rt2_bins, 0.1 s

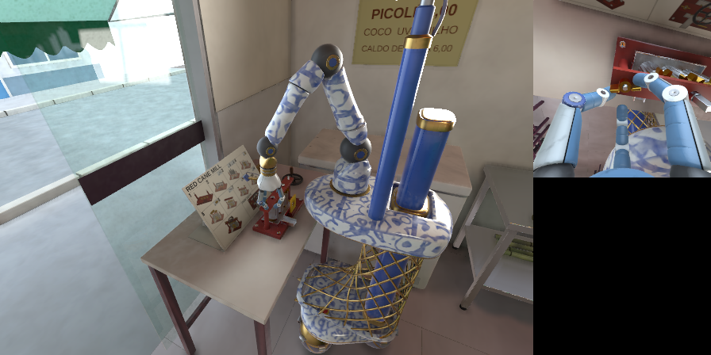R 322 210 153, 1 -1 -100, -33 -94 0, 35, tips 0 -19 146, 36 5 148, -19 11 146. Base. Camera -54 913 772, 41 -75 -53, -89 -45 -4

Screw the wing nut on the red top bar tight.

0 128 128 128 128 128 128 219 128 127 128 127 128 127 128 128 128 128 128 128
